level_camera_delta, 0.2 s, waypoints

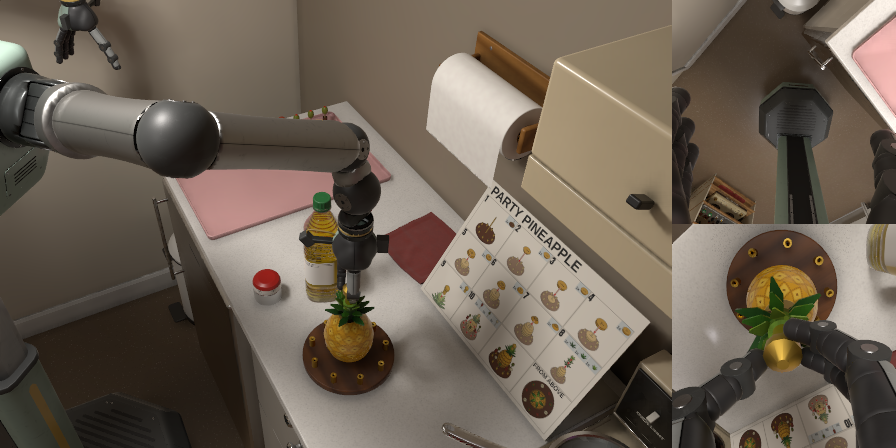R 35 899 799, 0 100 1, 5 -1 100, 21, tips 0 -20 145, 23 9 147, 0 18 146, -23 83 143. L -612 805 1474, 0 100 0, 94 0 -33, 126, tips 0 76 145, 23 -74 147, 0 -74 147, -23 -74 147. Base. Camera 1113, 0 68 73, 100 0 0

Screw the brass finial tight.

R499500497500553500485t500511496i500491497m500491498r500500500 L500500500 B500500500
